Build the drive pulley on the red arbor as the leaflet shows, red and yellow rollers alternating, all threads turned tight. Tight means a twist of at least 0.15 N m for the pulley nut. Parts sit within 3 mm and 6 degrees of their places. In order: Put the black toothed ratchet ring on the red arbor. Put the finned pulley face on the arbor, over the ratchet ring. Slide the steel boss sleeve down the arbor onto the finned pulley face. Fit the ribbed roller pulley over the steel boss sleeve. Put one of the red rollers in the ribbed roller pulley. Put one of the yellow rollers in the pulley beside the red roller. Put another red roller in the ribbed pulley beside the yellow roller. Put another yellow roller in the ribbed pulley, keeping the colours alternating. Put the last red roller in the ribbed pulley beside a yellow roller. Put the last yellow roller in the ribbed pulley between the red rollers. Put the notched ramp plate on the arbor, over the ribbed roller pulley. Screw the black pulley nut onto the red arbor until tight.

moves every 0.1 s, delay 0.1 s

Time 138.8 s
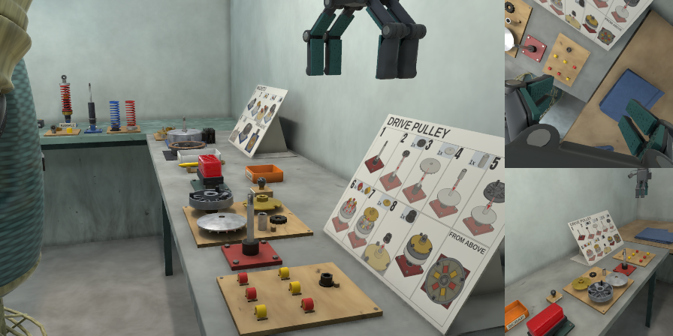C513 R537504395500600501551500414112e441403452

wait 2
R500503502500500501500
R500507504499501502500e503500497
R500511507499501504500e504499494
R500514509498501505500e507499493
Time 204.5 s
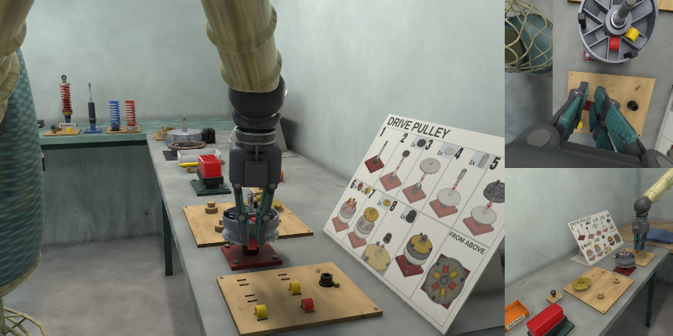C513 R505564438496600508600504500013e485444333

R506472540502523504500
R506474541502524504500
R506477543502525504500e504480535
R506483543503525504500e505483536
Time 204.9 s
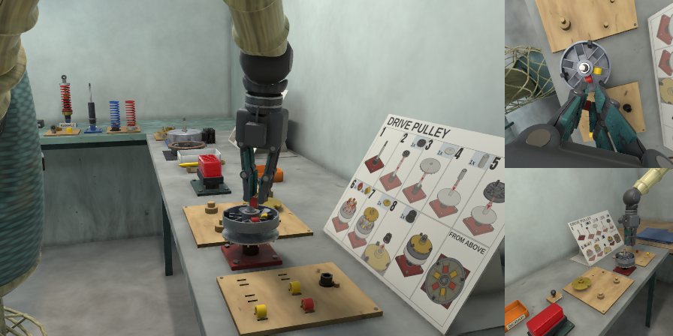C513 R507552456493599512593511465013e487433350

R507490541503524504500e505484537
R506502534503520503500
R504513526503515502500
R503521514502509501500
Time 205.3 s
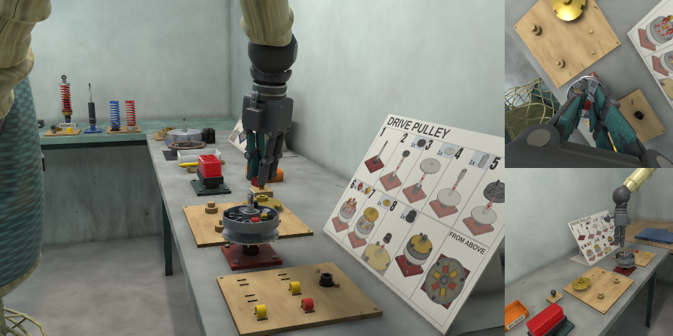C513 R509552471492598517578517440013e489427366

R502524505501504500500
R501520501
R500513500
hold
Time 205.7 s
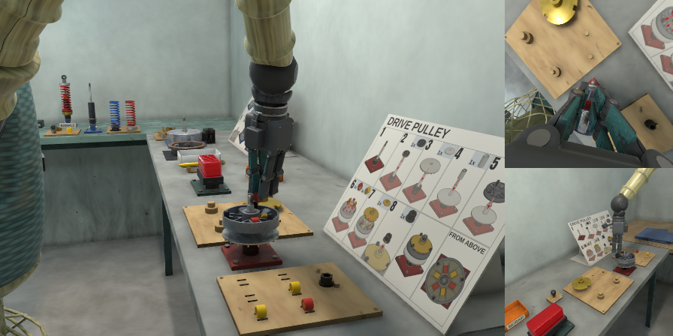C513 R509561473493598518576517437013e492428372

hold
R500500499
hold
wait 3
R500502500
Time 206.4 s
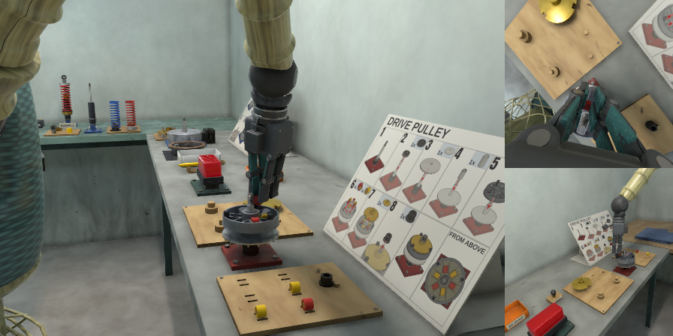C513 R509561472493598518576517437013e493428372

R501505499499500499500e503501502
R503506498e503502502
R503506497
R502506497
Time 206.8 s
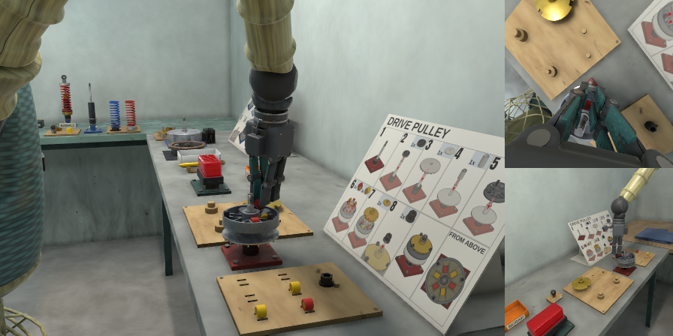C513 R510563472493598517576516437013e494429373

R502505498
R502505499
R501504499
R500502500497501496500
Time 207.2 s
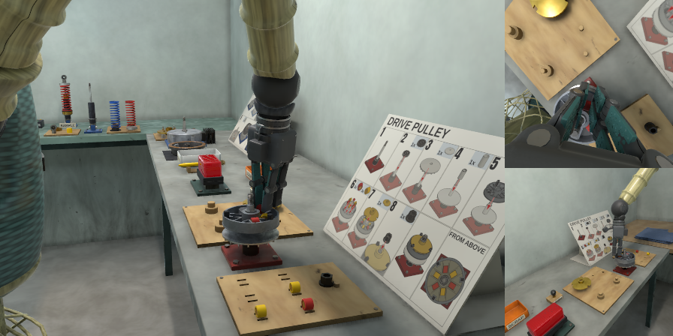C513 R511566471493598517576516437013e495429373

R499501502494501492500
R498501503492502491500
R499501502493503493500
R500501500496503496500
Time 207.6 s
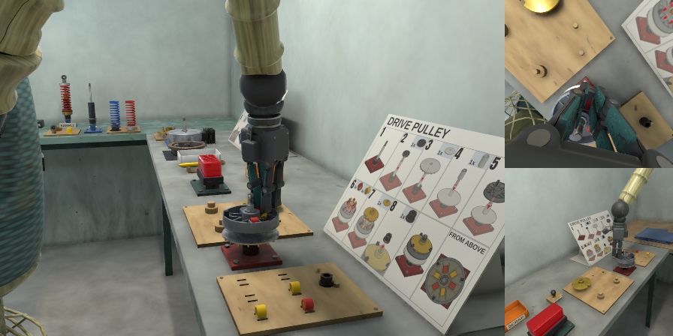C513 R510566472505600508575502433013e487418391

hold
hold
hold
hold
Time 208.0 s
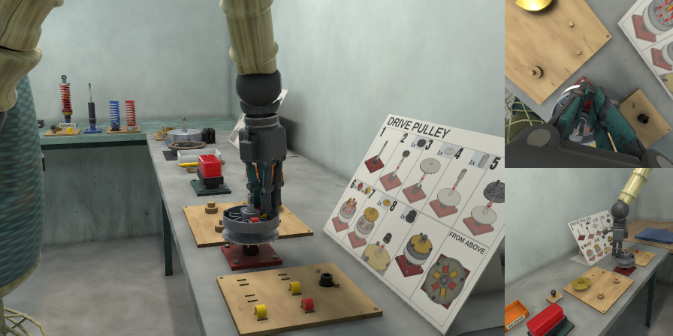C513 R510567471506600507574500432013e486417393

hold
R500500500500500500510
hold
hold
hold
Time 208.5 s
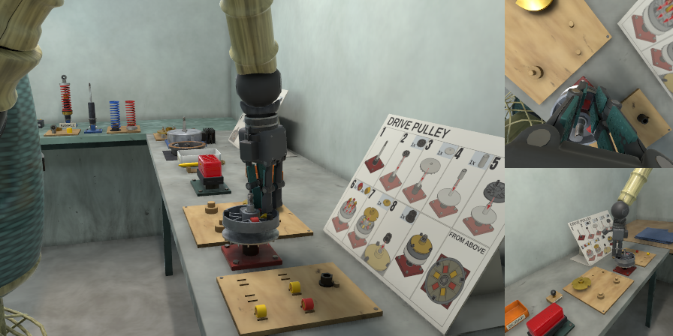C513 R510567471506600507574500432022e486417393

hold
R499500500500500500493
hold
hold
